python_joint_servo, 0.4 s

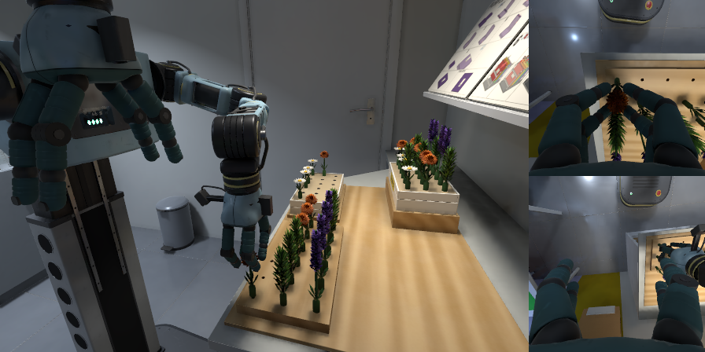R joints 138 55 -124 107 -64 90 135, 439 -252 346, 0 0 -100, 0 100 0, 112, tips 19 -66 131, 19 66 131, -19 66 131, -19 -66 131. L joints 73 3 -86 73 73 -88 -15, 467 -56 118, 0 0 -100, -9 100 0, 14, tips 18 15 130, 19 -15 131, -19 -15 131, -19 15 131. Torso joints 729. Base. Camera 685 -422 413, -41 85 -32, 91 42 -6
right.servo_j([2.405, 0.955, -2.162, 1.876, -1.110, 1.563, 2.350])
right.gripper.move(0.112)
right.move_thumb(0.019, -0.066, 0.131)
right.move_index(0.019, 0.066, 0.131)
right.move_middle(-0.019, 0.066, 0.131)
right.move_ring(-0.019, -0.066, 0.131)
left.servo_j([1.276, 0.046, -1.501, 1.273, 1.268, -1.535, -0.259])
left.gripper.move(0.014)
left.move_thumb(0.018, 0.015, 0.130)
left.move_index(0.019, -0.015, 0.131)
left.move_middle(-0.019, -0.015, 0.131)
left.move_ring(-0.019, 0.015, 0.131)
torso.move(0.729)
base.move(0.000, 0.000, 0.000)

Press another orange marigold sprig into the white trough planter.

right.servo_j([2.404, 0.954, -2.162, 1.877, -1.110, 1.563, 2.352])
left.servo_j([1.377, 0.207, -1.427, 1.476, 1.366, -1.653, -0.235])
left.gripper.move(0.000)
left.move_thumb(0.018, 0.012, 0.129)
left.move_index(0.019, -0.007, 0.128)
left.move_middle(-0.019, -0.008, 0.129)
left.move_ring(-0.019, 0.009, 0.129)
